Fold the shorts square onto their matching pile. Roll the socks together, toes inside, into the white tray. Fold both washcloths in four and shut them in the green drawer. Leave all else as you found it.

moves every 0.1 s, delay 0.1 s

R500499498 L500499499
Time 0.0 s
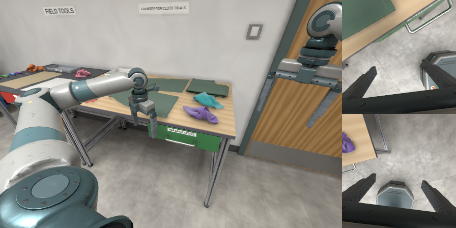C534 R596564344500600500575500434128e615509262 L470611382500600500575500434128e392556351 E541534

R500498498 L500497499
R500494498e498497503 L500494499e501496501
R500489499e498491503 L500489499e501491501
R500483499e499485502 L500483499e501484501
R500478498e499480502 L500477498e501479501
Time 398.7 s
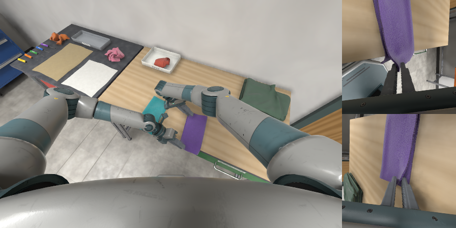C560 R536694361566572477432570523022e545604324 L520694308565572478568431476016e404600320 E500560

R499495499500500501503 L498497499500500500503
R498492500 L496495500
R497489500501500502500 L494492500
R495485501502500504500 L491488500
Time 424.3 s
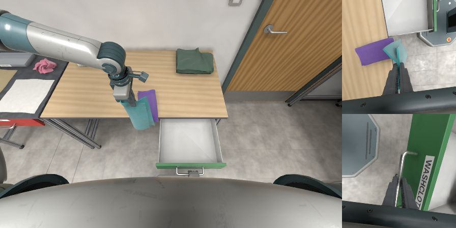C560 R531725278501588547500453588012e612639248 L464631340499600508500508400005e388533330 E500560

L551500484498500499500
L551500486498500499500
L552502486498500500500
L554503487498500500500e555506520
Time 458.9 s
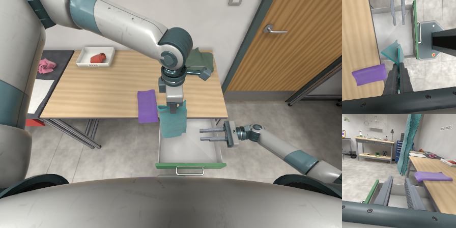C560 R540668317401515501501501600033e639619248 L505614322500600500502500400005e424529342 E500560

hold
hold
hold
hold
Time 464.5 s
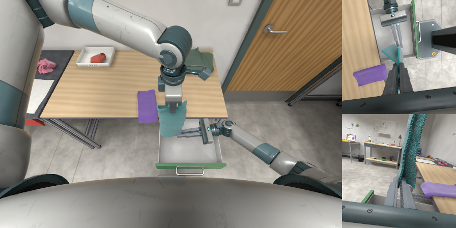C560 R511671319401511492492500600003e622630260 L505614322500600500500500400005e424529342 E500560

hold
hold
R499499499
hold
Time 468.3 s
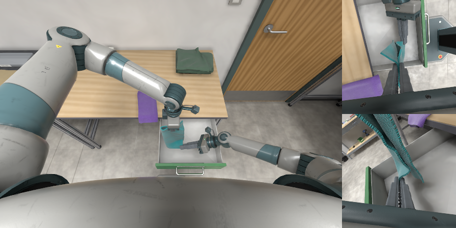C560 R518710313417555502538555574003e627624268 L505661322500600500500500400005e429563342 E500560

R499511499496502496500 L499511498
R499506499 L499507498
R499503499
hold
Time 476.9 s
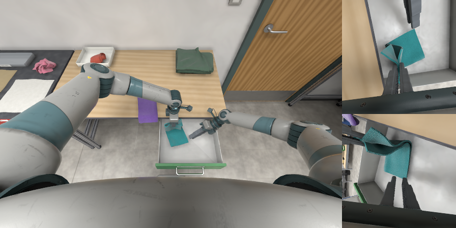C560 R537714331434573483570569521021e627610291 L507702347500600495500495400005e437587335 E500560

R525476484507502495500
R527474481509502494504
R529473478511503493500
R529473476511503493500
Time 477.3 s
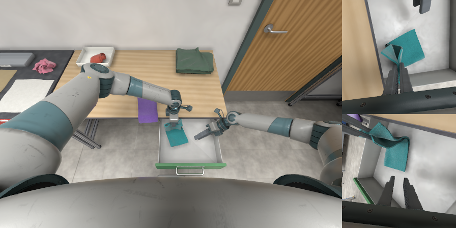C560 R546706325438578491575562524025e640600285 L507702347500600495500495400005e437587335 E500560

R529473474512504492500
R529473474512504492503
R528474474512503492500
R527475475512503493500
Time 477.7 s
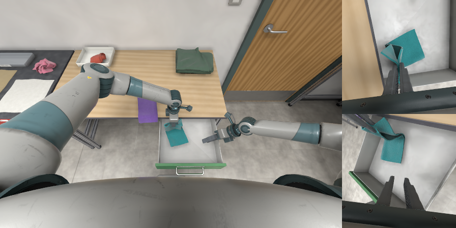C560 R557697317446584505582550529028e652589274 L507702348500600495500495400005e437587336 E500560

R525477476512503493500
R523479478511503493500
R520482481510503494500
R516485484508502495503
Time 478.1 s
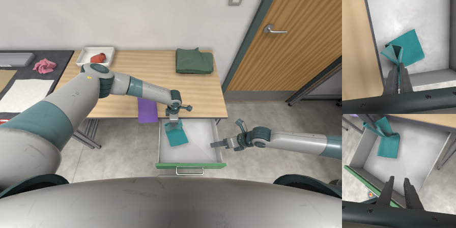C560 R566689309455587520587538532028e659584261 L507702348501600495500495400005e437587336 E500560

R512489488506502496500
R508492492504501497500
R504495495
hold
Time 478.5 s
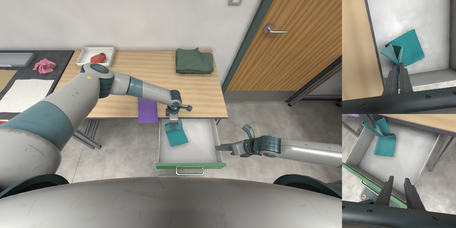C560 R570686306459587525589533532031e661581256 L507702348501600495500495400005e437587336 E500560

hold
hold
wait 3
L500500498501499500500
L501502497503498500500
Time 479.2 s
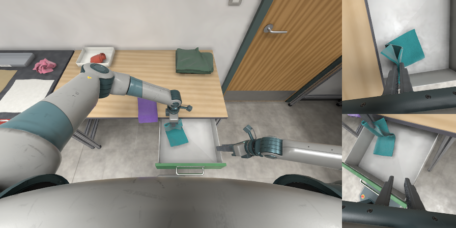C560 R570686305459587526589532533031e661581255 L507702348500600495500495400005e437587336 E500560

L504506495505496500500
L506509493508494501500
L508512491509492501500
L508514490510491501500e514511495
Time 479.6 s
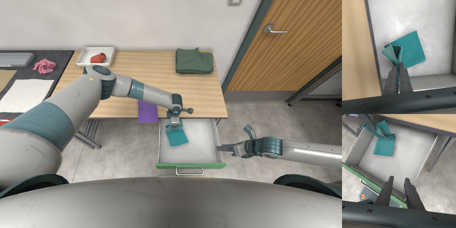C560 R570686305459587526589532533031e661581255 L509705346500600502507502400005e439590335 E500560

L508514489511491501500
L507514490511491501500
L506513490510492501500
L505513489509494501500
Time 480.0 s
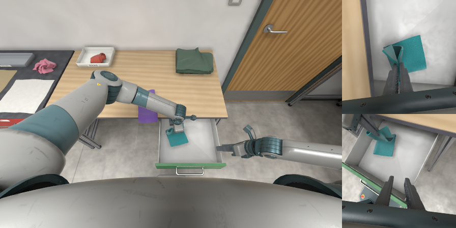C560 R570686305459587526589532533031e661581256 L511711343498599514517514402005e443594332 E500560

L504513488509495501500
L503513487509495502500
L503513487509495502500
L503512487509495502500
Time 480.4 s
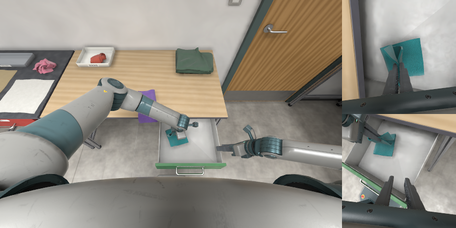C560 R570686305459588526589532533031e661581256 L513715339495597524522524406005e447601329 E500560

R499499499501500500500 L503512487508496502500
L503511487507496502500
L503510487507497502500
L503510488507498502500
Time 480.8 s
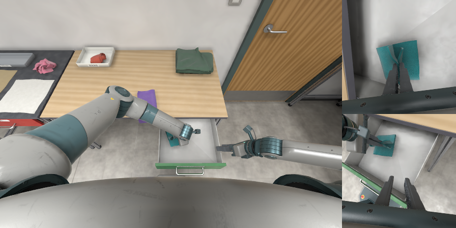C560 R570686305459587526589532533031e661581255 L514720335491595531526533409005e452606325 E500560

L503509488507500501500e509517486
L503509487507500501500e506521483
L503509487506500501500e505521482
L503509487506500502500
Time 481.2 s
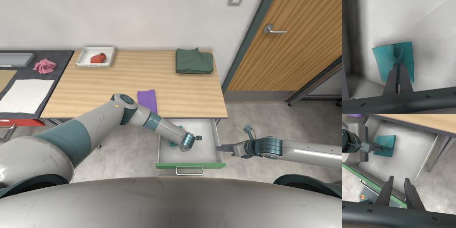C560 R570686305459587526589532533031e661581255 L515723330490592538526539412005e454613320 E500560

L503507489505500502500
L503506490505500501500
L502504493
L501503495503500500500
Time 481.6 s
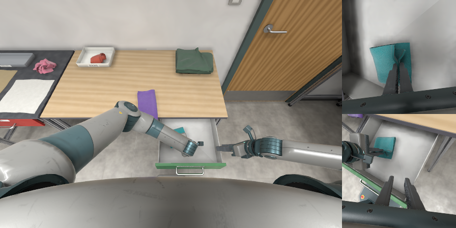C560 R570686306459587526589532533031e661581255 L517726327488590543525545414005e457617316 E500560

L499501497
hold
hold
hold
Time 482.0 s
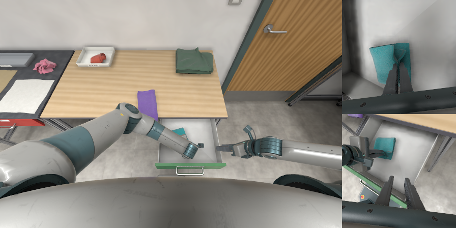C560 R570686306459587526589532533031e661581256 L517726327488589544525546415005e457617315 E500560

L499498498499500500500
L500496497498500500500
L500494497498500500500
L500494497497500499500
L500496496497500499500
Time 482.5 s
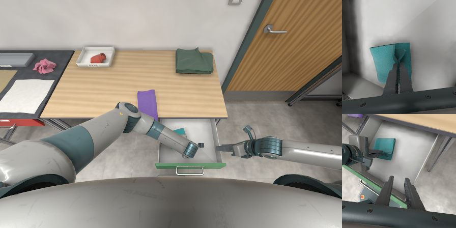C560 R570686306459587526589532533031e661581255 L517725326489590542525543413005e456617316 E500560

L501498496497500499500
L502501495497500499500
L502502495497500499500
L501502495497500499500
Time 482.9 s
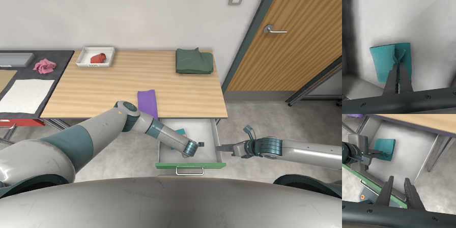C560 R570686306459587526589532533031e661581255 L517725325489592538525540412005e456616316 E500560

L500502495498500499508
hold
L500500497499500500510
L500499498500500500506
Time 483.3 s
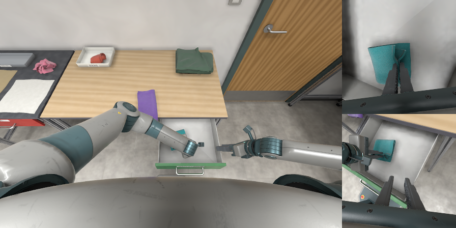C560 R570686306459587526589532533031e661581255 L518726324490593536526538411016e455617316 E500560

hold
L500499498500500500506
hold
hold
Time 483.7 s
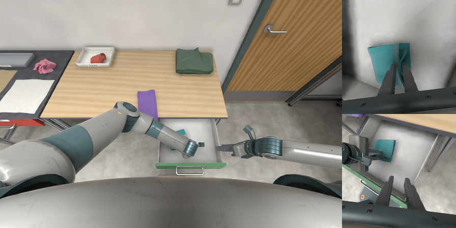C560 R570686306459587526589532533031e661581255 L518726323490593536525538411018e456617316 E500560

L499498499
hold
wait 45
L500498498
L500496497500500499503
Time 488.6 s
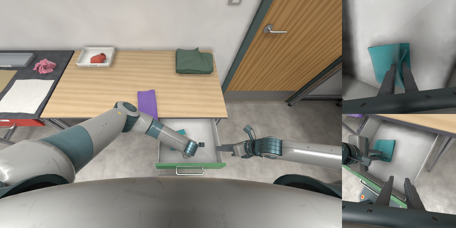C560 R570686306459587526589532533031e661581255 L518725323490593536525538411018e455617316 E500560

L501493495499501499500
L501491494
L501489492498501499500
L501487491497501499500
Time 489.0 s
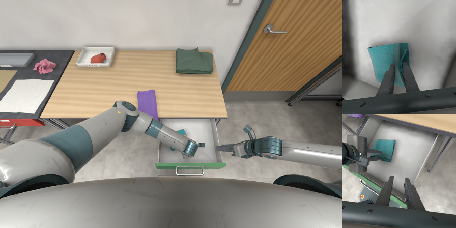C560 R570686306459587526589532533031e661581255 L518723322491593535525537410021e455616317 E500560

L501485492497501499500e499491509
L501484492497501500503
L501483494497502500500
L500482496497502499500
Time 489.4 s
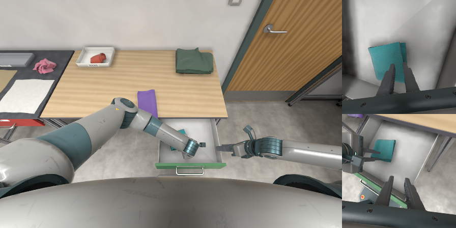C560 R570686306459587526589532533031e661581255 L519718319492594532524533409024e454612320 E500560

L498480498498503499500
L495478500499503500503
L491474501500504500500
L488471501500505500500
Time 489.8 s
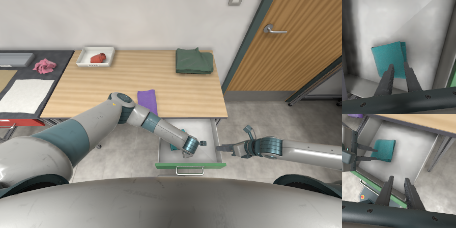C560 R570686306459587526589532533031e661581255 L518711319494595530521531407027e450608323 E500560

L486470502500506500500
L486472502500505500503e486478515
L488477502500504500500
L491483502
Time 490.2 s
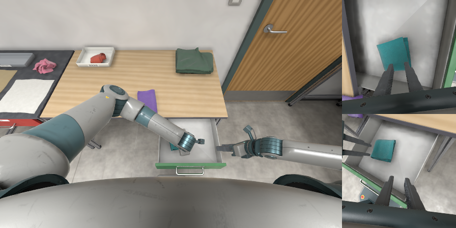C560 R570686306459587526589532533031e661581255 L514702319496595531515531406030e445602328 E500560

L494490500
L496495500500501501500
L498498499
hold
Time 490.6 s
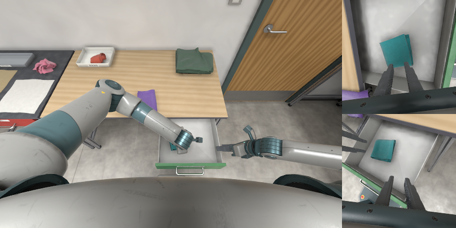C560 R570686305459587526589532533031e661581255 L512699320496595531513531406030e444600330 E500560

hold
L496498499501500500500
L492496499502500500504
L485493500504501500500
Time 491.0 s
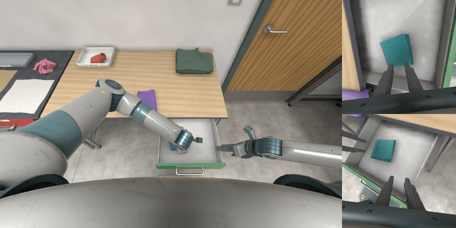C560 R570686305459587526589532533031e661581255 L511698320496595532513532406034e443600330 E500560

L479491500505501500504
L473489500507502500500
L468487500509502500504
L463486501511503500500e476494502
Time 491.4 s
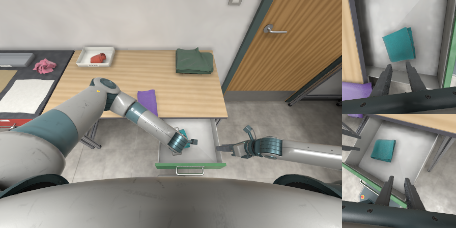C560 R570686305459587526589532533031e661581255 L503695320497592539511539408042e437599330 E500560

L461485501512503500505e471499498
L460485501512503500500e466505493
L460485501513503501505e458513485
L461486501513503501500e457517480
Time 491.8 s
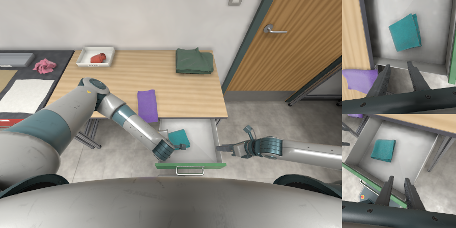C560 R570686305459587526589532533031e661581255 L489689321499585553507553415052e425600328 E500560

L464488501514503501503e458518478
L469491501514503500500e463518477
L474494502514503500500e467519475
L478497503514502501500e473521474
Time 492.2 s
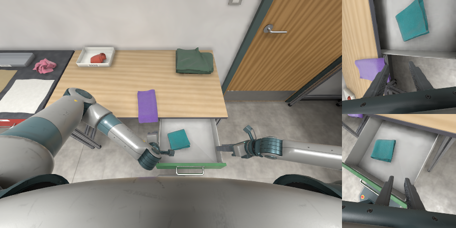C560 R570686306459587526589532533031e661581255 L479686322500576565504565424055e412606321 E500560

L481500504514501501505e477523472
L483503506516500501500e481524471
L485506508517500501500e484524470
L485508510519500501500e486524469
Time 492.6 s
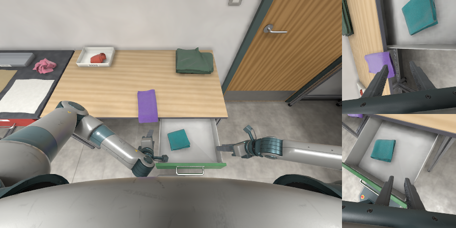C560 R570686306459587526589532533031e661581255 L474687324500565576503576435060e405614311 E500560

L486509511519501501505e488524468
L486510512520501501500e490523468
L487511512520501501500e492522468
L488512512519501500500e495522469
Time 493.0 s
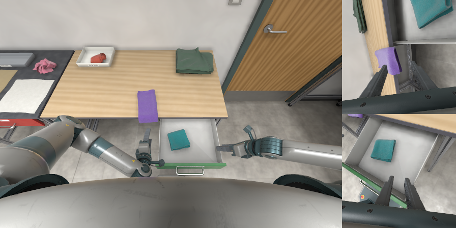C560 R570686306459587526589532533031e661581256 L469692329500543590502590457065e401622300 E500560

L489512512518501500503e497521470
L489511512517501501500e499520471
L490510511516501501500e501518472
L492510509514500501500e503516476
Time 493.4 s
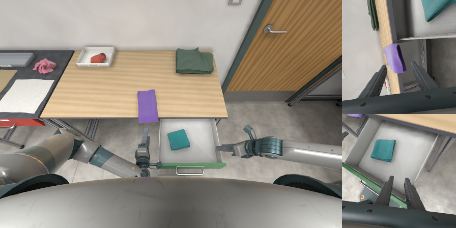C560 R570686306459587526589532533031e661581256 L466695333500526597501597474068e401629290 E500560

L493508508511500500500e505513480
L495506506508500500500e504510485
L496504504506501500500e501507488
hold
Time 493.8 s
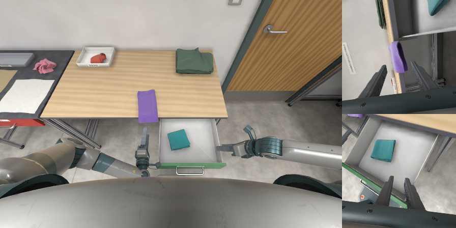C560 R570686306459587526589532533031e661581256 L465698336500514599501599486068e402633284 E500560

hold
L499500499500500500500
hold
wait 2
L500500501501500500500
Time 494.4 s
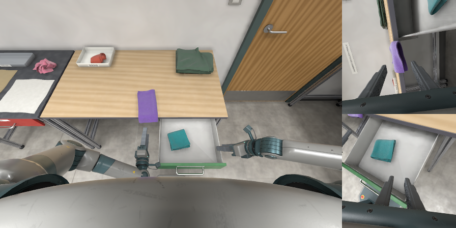C560 R570686306459587526589532533031e661581256 L464698336500514599500599486068e402633283 E500560

L500501504502500500500
L500502508503501500500
L499503511504502500500
L500503515505502500500
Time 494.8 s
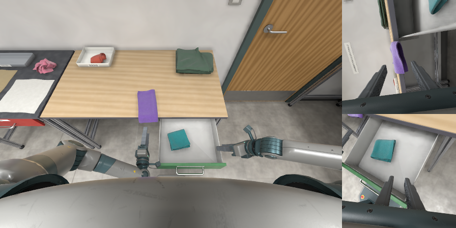C560 R570686306459587526589532533031e661581256 L465699338501511599500599489068e403634283 E500560

L500504517506502500500
L500503518505501500500
L500503517504501500500
L500502518503501499500
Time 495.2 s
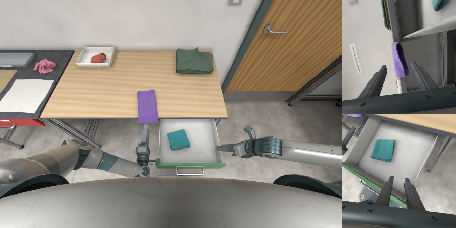C560 R570686306459587526589532533031e661581256 L465700345503504600500600496068e406634284 E500560

L500500519503501499500
L500499521e508498510
L500499522502500500500e509497511
L500500522
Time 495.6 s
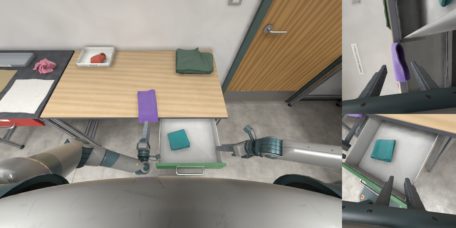C560 R570686306459587526589532533031e661581256 L465701353504501600501600499068e409634287 E500560

L500500521501500500500
L499499516501500500500
L499499511501500500496
hold
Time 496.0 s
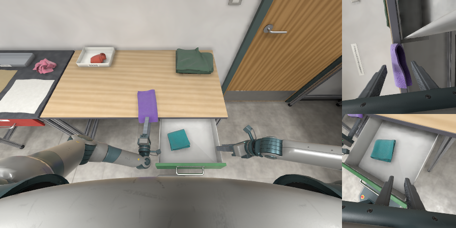C560 R570686306459587526589532533031e661581256 L465701358504500600500600500064e411634289 E500560

L499498501500500500490
L499497499
L499496497500500500491
L499496496
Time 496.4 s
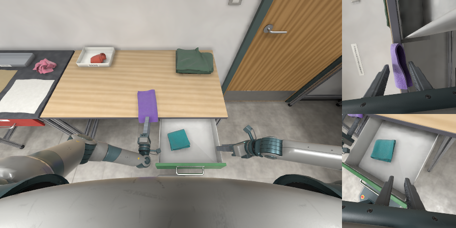C560 R570686306459587526589532533031e661581256 L465700358504500600500600500045e410633289 E500560

L499495496500500500492
L500495496
L500495496500500500491
L500495496
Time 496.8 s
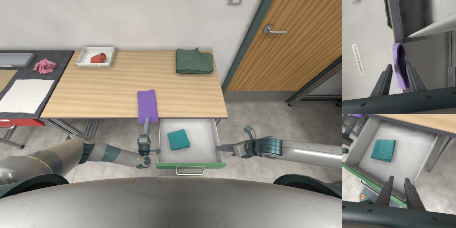C560 R570686306459587526589532533031e661581256 L465699357504500600500600500028e409633289 E500560

L499496496501500500490
L499496496501500500488
L499497496500500500491
L499497497500500500491
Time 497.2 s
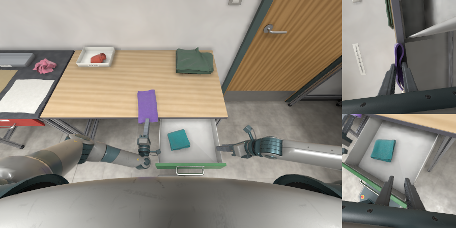C560 R570686306459587526589532533031e661581256 L465698356504500600500600500010e408633289 E500560

L499498498500500500496
hold
hold
L499499498
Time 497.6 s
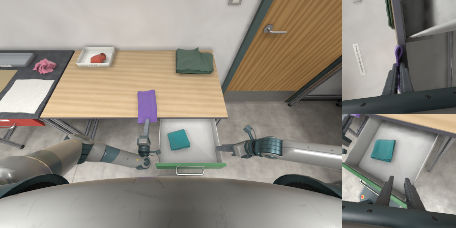C560 R570686306459587526589532533031e661581256 L465697356504500600500600500007e408633289 E500560

hold
hold
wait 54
L499498498499500500500
L500497496498500500500
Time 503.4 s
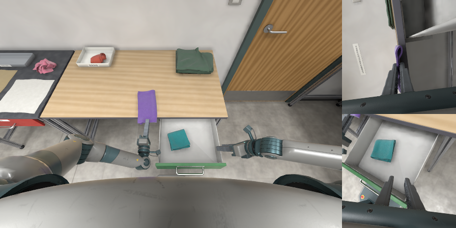C560 R570686306459587526589532533031e661581256 L465697355504500600500600500007e408633289 E500560

L500495492496500499500
L500494489495500499500
L500492486493500499500
L501490485492500499500e485491504
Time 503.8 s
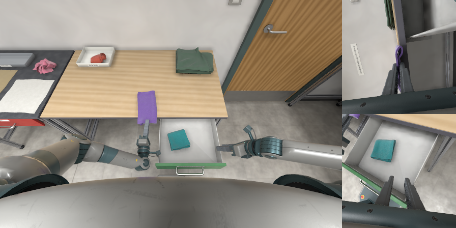C560 R570686306459587526589532533031e661581256 L466696352504506600501600494007e404631289 E500560

L501489483491500499500e484489505
L501489483490500499500
L500489484490500499500
L501488486489500499500
